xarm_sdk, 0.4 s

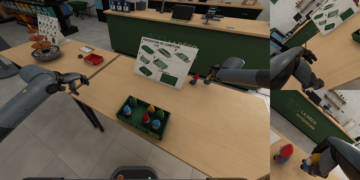R 697 -551 852, 9 -6 -99, 88 -47 11, 36, tips 16 16 124, 25 67 125, 6 69 124, -14 62 121. L 532 309 913, 10 -3 -99, -92 37 -10, 62, tips 17 -7 124, 27 -86 125, 6 -86 124, -16 -87 121. Base. Head 0 48. Camera 130 -1 1344, 67 0 -74, 0 -100 0
right.set_servo_cartesian([697.4, -551.2, 852.4, 173.9, 0.4, 62.0])
right.set_gripper_position(318)
right.move_thumb(16.5, 15.6, 123.6)
right.move_index(25.3, 66.7, 125.0)
right.move_middle(5.6, 69.5, 124.3)
right.move_ring(-13.9, 61.8, 121.0)
left.set_servo_cartesian([531.8, 309.0, 912.7, -174.1, 0.3, -112.1])
left.set_gripper_position(549)
left.move_thumb(16.8, -7.4, 123.9)
left.move_index(27.1, -85.5, 124.6)
left.move_middle(5.6, -86.3, 124.4)
left.move_ring(-16.1, -86.5, 121.5)
base.move(0.0, 0.0, 0.0)
head.move(0.1, 48.1)

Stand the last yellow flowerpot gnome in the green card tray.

right.set_servo_cartesian([667.3, -482.1, 901.8, 174.1, 0.4, 62.1])
right.set_gripper_position(184)
right.move_thumb(18.2, 30.9, 121.5)
right.move_index(24.3, 56.3, 122.1)
right.move_middle(5.6, 65.0, 123.4)
right.move_ring(-14.2, 62.2, 121.1)
left.set_servo_cartesian([531.0, 309.7, 912.6, -174.0, 0.2, -112.1])
left.move_thumb(16.8, -7.5, 123.9)
left.move_index(26.9, -85.7, 124.6)
left.move_middle(5.6, -86.2, 124.1)
left.move_ring(-16.4, -86.7, 121.5)
